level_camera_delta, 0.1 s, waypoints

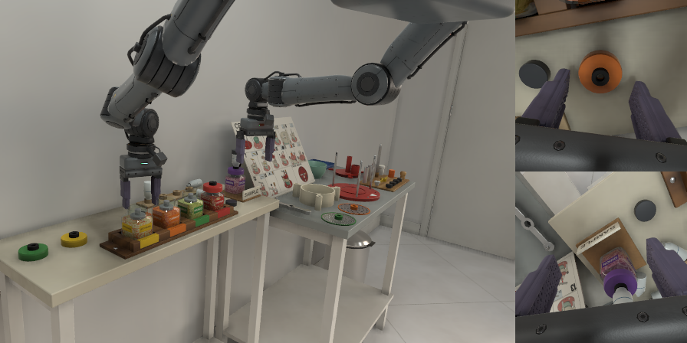R 10 257 1198, 0 100 0, -85 0 -53, 94. L -279 347 974, 0 100 -1, -82 0 -58, 66. Base. Camera 1220, 2 24 97, 100 -7 0

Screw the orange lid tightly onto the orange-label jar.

R500499500 L500505500501496500500 B500500499
